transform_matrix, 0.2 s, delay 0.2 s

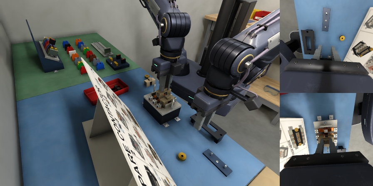R 419 49 129, 0 0 -100, -99 16 0, 17. L 448 234 107, 0 0 -100, 99 -16 0, 31. Camera 834 342 479, -55 -56 -61, -74 67 5
right matrix: -0.161 -0.987 0.000 0.419 -0.987 0.161 -0.003 0.049 0.003 -0.001 -1.000 0.129; gripper: 0.017
left matrix: 0.160 0.987 0.004 0.448 0.987 -0.160 -0.002 0.234 -0.002 0.005 -1.000 0.107; gripper: 0.031

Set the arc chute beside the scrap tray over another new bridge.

right matrix: -0.161 -0.987 0.000 0.418 -0.987 0.161 -0.003 0.049 0.003 -0.001 -1.000 0.119; gripper: 0.012
left matrix: 0.160 0.987 0.004 0.449 0.987 -0.160 -0.002 0.234 -0.001 0.004 -1.000 0.107
